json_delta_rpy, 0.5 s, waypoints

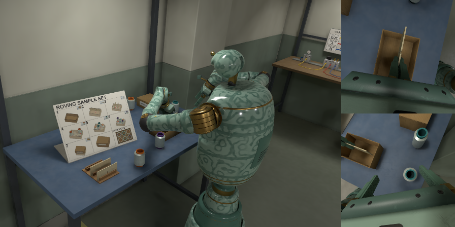R 427 -337 166, 43 25 -87, 51 -86 0, 110. L 476 -101 100, -2 -44 -90, -100 5 0, 2. Base. Camera -463 1256 937, 51 -74 -44, -80 -60 9

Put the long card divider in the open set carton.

{"right": {"position": {"x": 0.0, "y": 0.2, "z": 0.0}}, "left": {"position": {"x": 0.1, "y": -2.1, "z": -8.7}, "grip": 0.00}}
